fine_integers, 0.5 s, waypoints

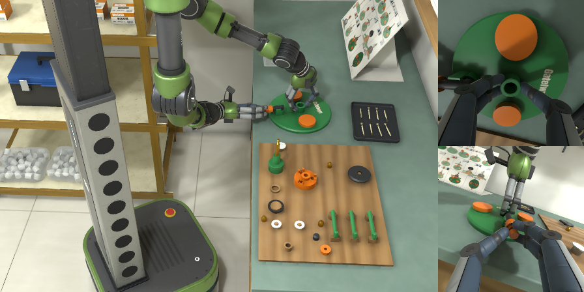R 444 -93 889, 92 -38 -6, -33 -86 39, 4, tips 0 -11 145, 12 11 146, -12 9 147. L 575 -128 886, 0 1 -100, 97 -24 0, 24, tips 0 22 145, 12 -19 146, -12 -20 146. Base. Camera -351 -1330 2118, 33 64 -69, 89 -46 -1
44400,-9291,88883,19725,22,17064,380,0,-1089,14524,1152,1082,14566,-1151,921,14663,57543,-12815,88589,-24688,-19356,-63,2430,0,2209,14482,1151,-1868,14617,-1152,-1993,14635,0,0,0

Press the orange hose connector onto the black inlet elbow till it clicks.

46921,-9921,88899,19737,18,17058,0,0,-153,14155,1152,265,14265,-1151,268,14410,57477,-12808,88609,-24692,-19344,-66,976,0,-380,13386,1151,-25,13938,-1151,74,13857,9,11,2
